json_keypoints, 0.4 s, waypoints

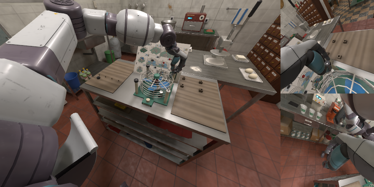R 620 -439 284, 0 0 -100, -100 9 0, 36, tips 21 30 153, 30 86 155, 6 86 155. L 811 297 145, 0 2 -100, -93 36 0, 19, tips 23 -39 153, 30 -78 154, 6 -77 154. Base. Head 45 45. Camera 215 57 496, 50 50 -70, 71 -71 0
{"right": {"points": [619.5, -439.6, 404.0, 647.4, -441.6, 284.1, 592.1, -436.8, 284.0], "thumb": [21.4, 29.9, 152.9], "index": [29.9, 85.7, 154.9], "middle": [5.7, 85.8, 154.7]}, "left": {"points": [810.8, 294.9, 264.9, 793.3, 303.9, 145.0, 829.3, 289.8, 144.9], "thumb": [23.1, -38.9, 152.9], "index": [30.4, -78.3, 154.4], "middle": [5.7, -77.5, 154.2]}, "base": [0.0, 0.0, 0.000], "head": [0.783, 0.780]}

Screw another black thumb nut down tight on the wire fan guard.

{"right": {"points": [619.5, -439.5, 404.4, 647.4, -441.6, 284.5, 592.0, -436.8, 284.4], "thumb": [20.7, 30.2, 153.0], "index": [30.0, 85.8, 155.0], "middle": [5.6, 85.6, 154.7]}, "left": {"points": [811.0, 298.7, 265.2, 804.0, 308.4, 145.2, 819.2, 290.4, 145.2], "thumb": [21.1, -54.0, 148.8], "index": [29.1, -68.5, 151.5], "middle": [5.7, -72.5, 152.4]}, "base": [0.1, 0.0, 0.000], "head": [0.781, 0.780]}
